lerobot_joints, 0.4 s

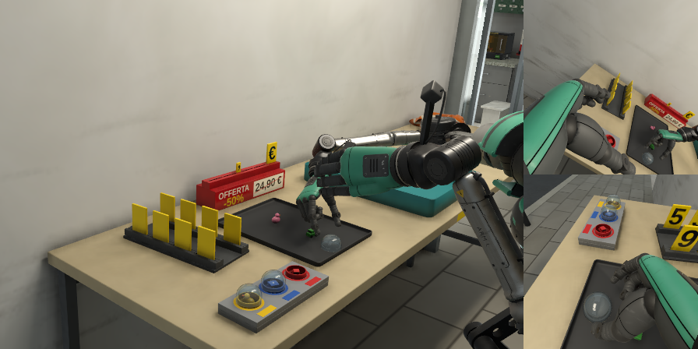R joints 68 77 -66 90 128 -67 -29, 469 -304 907, -35 39 -85, 76 65 -1, 43, tips 15 7 124, 15 87 126, 6 44 74, -10 40 66, -22 39 60. L joints 59 36 -13 110 83 -77 65, 512 88 1189, -13 -89 -43, -99 11 5, 96, tips 15 12 123, 21 -106 124, 4 -106 125, -13 -107 122, -28 -104 102. Torso joints 223. Base. Camera 748 994 1480, -8 -94 -32, -100 7 5
{"right_j1.pos": 68.4, "right_j2.pos": 76.7, "right_j3.pos": -66.3, "right_j4.pos": 90.0, "right_j5.pos": 128.5, "right_j6.pos": -66.8, "right_j7.pos": -29.4, "right_grip.pos": 45, "right_thumb_x.pos": 14.9, "right_thumb_y.pos": 6.7, "right_thumb_z.pos": 124.5, "right_index_x.pos": 14.8, "right_index_y.pos": 86.9, "right_index_z.pos": 125.8, "right_middle_x.pos": 6.4, "right_middle_y.pos": 43.5, "right_middle_z.pos": 74.2, "right_ring_x.pos": -10.1, "right_ring_y.pos": 40.3, "right_ring_z.pos": 66.0, "right_little_x.pos": -21.6, "right_little_y.pos": 38.8, "right_little_z.pos": 59.6, "left_j1.pos": 59.1, "left_j2.pos": 36.3, "left_j3.pos": -13.0, "left_j4.pos": 110.1, "left_j5.pos": 82.8, "left_j6.pos": -77.2, "left_j7.pos": 65.0, "left_grip.pos": 100, "left_thumb_x.pos": 15.0, "left_thumb_y.pos": 12.0, "left_thumb_z.pos": 123.1, "left_index_x.pos": 21.1, "left_index_y.pos": -105.6, "left_index_z.pos": 124.2, "left_middle_x.pos": 4.0, "left_middle_y.pos": -106.2, "left_middle_z.pos": 125.3, "left_ring_x.pos": -12.6, "left_ring_y.pos": -106.9, "left_ring_z.pos": 121.5, "left_little_x.pos": -28.1, "left_little_y.pos": -104.4, "left_little_z.pos": 102.2, "t1.pos": 223.0, "forward.pos": 0.0, "left.pos": 0.0, "turn_left.pos": 0.0}

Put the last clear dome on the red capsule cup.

{"right_j1.pos": 65.2, "right_j2.pos": 76.9, "right_j3.pos": -67.3, "right_j4.pos": 92.0, "right_j5.pos": 128.5, "right_j6.pos": -62.6, "right_j7.pos": -30.9, "right_grip.pos": 45, "right_thumb_x.pos": 14.9, "right_thumb_y.pos": 6.9, "right_thumb_z.pos": 124.5, "right_index_x.pos": 15.1, "right_index_y.pos": 87.2, "right_index_z.pos": 125.6, "right_middle_x.pos": 6.4, "right_middle_y.pos": 43.6, "right_middle_z.pos": 73.6, "right_ring_x.pos": -10.1, "right_ring_y.pos": 40.4, "right_ring_z.pos": 65.5, "right_little_x.pos": -21.4, "right_little_y.pos": 38.8, "right_little_z.pos": 59.7, "left_j1.pos": 59.1, "left_j2.pos": 36.3, "left_j3.pos": -13.0, "left_j4.pos": 110.1, "left_j5.pos": 82.8, "left_j6.pos": -77.2, "left_j7.pos": 65.1, "left_grip.pos": 100, "left_thumb_x.pos": 15.0, "left_thumb_y.pos": 12.0, "left_thumb_z.pos": 123.1, "left_index_x.pos": 21.1, "left_index_y.pos": -105.6, "left_index_z.pos": 124.2, "left_middle_x.pos": 4.0, "left_middle_y.pos": -106.2, "left_middle_z.pos": 125.3, "left_ring_x.pos": -12.6, "left_ring_y.pos": -106.9, "left_ring_z.pos": 121.5, "left_little_x.pos": -28.1, "left_little_y.pos": -104.4, "left_little_z.pos": 102.2, "t1.pos": 223.0, "forward.pos": -0.1, "left.pos": 0.0, "turn_left.pos": 0.0}
